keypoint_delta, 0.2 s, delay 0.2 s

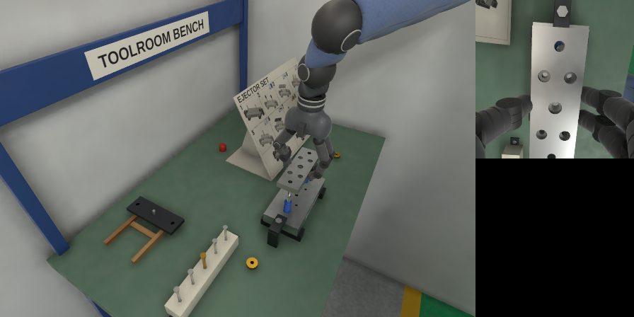R 161 490 573, 0 100 1, 86 0 -52, 49, tips 0 -36 176, 15 36 178, -15 36 178. Base. Camera 655, -1 63 78, 100 1 0

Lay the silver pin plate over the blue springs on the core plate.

R502514498513501492488500507t500532489i500476493m500473492 B500500500
